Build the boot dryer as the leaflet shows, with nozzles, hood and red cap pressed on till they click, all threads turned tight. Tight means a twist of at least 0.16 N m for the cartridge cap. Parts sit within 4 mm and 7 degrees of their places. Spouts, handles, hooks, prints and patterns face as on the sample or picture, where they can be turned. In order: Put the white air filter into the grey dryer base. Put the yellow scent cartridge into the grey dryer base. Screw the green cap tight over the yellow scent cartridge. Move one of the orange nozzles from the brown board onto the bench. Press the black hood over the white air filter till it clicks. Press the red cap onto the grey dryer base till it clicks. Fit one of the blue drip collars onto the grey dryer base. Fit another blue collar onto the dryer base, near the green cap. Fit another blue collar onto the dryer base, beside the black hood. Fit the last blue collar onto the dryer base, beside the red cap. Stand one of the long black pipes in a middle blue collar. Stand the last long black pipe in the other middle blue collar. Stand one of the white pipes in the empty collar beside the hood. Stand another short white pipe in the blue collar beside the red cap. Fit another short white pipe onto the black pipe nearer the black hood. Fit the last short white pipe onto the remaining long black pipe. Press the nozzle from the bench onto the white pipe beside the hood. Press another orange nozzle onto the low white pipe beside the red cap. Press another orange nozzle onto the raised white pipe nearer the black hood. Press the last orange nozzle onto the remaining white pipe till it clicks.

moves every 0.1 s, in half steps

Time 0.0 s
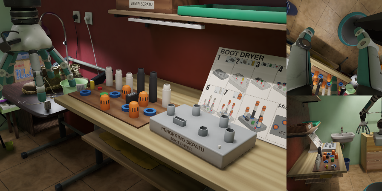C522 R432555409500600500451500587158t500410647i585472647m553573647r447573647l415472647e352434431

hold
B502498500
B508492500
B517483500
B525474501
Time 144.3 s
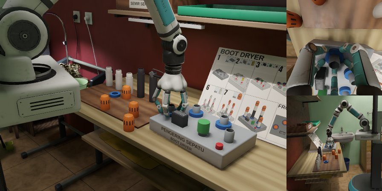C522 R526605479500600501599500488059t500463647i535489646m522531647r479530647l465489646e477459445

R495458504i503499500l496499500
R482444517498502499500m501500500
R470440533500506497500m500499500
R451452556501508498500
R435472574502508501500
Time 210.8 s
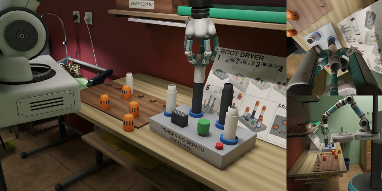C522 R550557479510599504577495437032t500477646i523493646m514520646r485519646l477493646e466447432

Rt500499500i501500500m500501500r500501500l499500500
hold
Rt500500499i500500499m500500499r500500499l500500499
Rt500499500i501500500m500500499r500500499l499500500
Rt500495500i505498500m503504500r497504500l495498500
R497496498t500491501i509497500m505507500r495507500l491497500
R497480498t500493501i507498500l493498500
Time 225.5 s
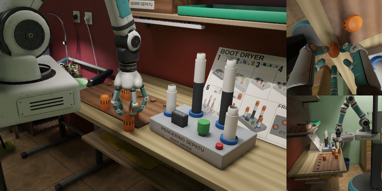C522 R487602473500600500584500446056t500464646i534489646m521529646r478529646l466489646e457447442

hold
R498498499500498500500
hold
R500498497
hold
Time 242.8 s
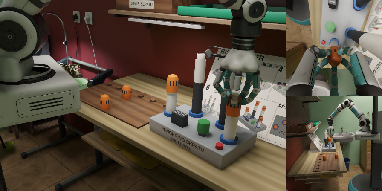C522 R568573432500600501600500495035t500475645i525492645m515521645r486520645l477493645e483456418

R497534500i461513470l537512471
R497536500
hold
hold
R500516500t500516492i478507488m486481488r514481488l521507488
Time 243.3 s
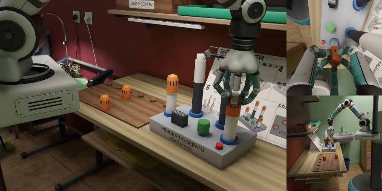C522 R567574432500600501600500495035t500475645i525492645m515521645r486521645l477493645e484456418

R500500500t500499500i499500500m500499500r500499500l501500500
R500498500i499500500m500500501r500500501l500500501
Ri500501500m500500499r500500499l500500499
R496500499t500500499i500501499m500500499r500500499l500500499
Ri500500499m500500499r500500499
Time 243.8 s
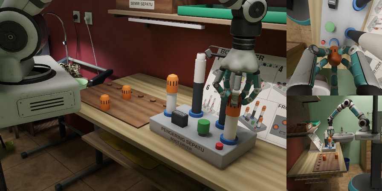C522 R568573432499600501600501495040t500472645i528492646m517523646r484522646l474492645e483455418

Rt500496500i504499500m502503500r498504500l496499500
R498496499t500492501i507497501m504506501r495507501l492498501
R498480499t500492501m504506501r495507501l491497501
R496460502t500496501i503498500m502504501r497504501l495498501
R481444508501496498500m501501500
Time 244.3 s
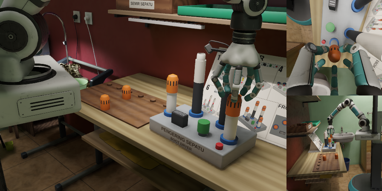C522 R567568433500600501600501495056t500464646i534489646m521529647r479529647l466489646e481454418

R465438516502494497500
R440448530504492495500
R421462546502492497500
R414480561503492500500
R418492569503490500500
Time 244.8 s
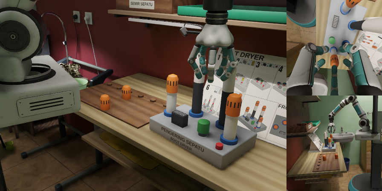C522 R549558444502600504600498503055t500464647i534489646m521529646r479529647l466489646e465444419

R423502573503490500500
R427504575500492500500
R430508580500492500500
R435508584502494501500
R437510585502494501500
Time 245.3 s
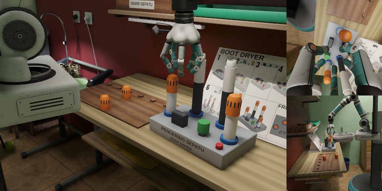C522 R531560466503600504599497510055t500464647i534489646m521529646r479529647l466489646e455440423

R441510586
R444512588500496500500
R446516589499496502500
R447520588
R448524586
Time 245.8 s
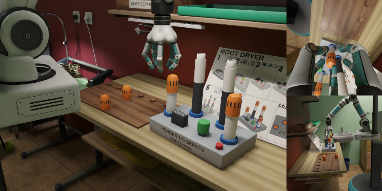C522 R516565490502600502599497513055t500464647i534489646m521529646r479529647l466489646e453442432

R450526587502498501500
R448532586
R449534584500502503500
R451536583
R451538583502502501500
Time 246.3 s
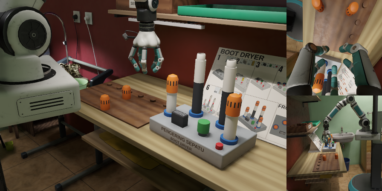C522 R504573512501600501599499513055t500464647i534489646m521529646r479529647l466489646e455447446

R449540582502502501500
R447540580502504501500
R449542579500504500500
R450544577500504500500
R451550576
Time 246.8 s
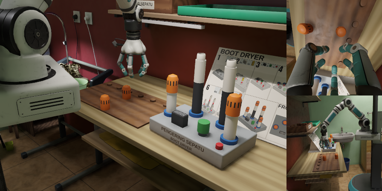C522 R488586536501600501600499509055t500464647i534489646m521529646r479529647l466489646e454457463

R456556569502504501500
R461560558500504500500
R473552540
R484540521502502501500
R495520506
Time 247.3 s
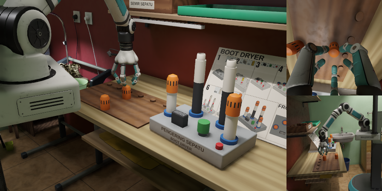C522 R481599548500600500600500507056t500464647i534489646m521529646r479529647l466489646e453470475

hold
hold
hold
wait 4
R501496496
hold
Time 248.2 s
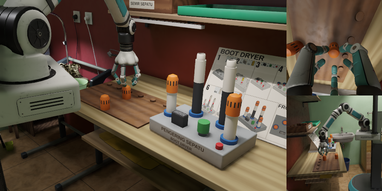C522 R481600548500600501600500506056t500464647i534489646m521529646r479529647l466489646e453470475

hold
hold
R496508499
R493518500
R493524500498500499500
R496524499
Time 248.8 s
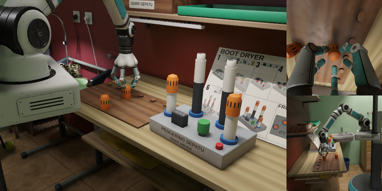C522 R480604548500600500600500506056t500464647i534489646m521529646r479529647l466489646e453472477

R497522498
R498518496
R498510496
R500502497
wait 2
R500498497t500504500i498501500m498498500r502497500l503501500
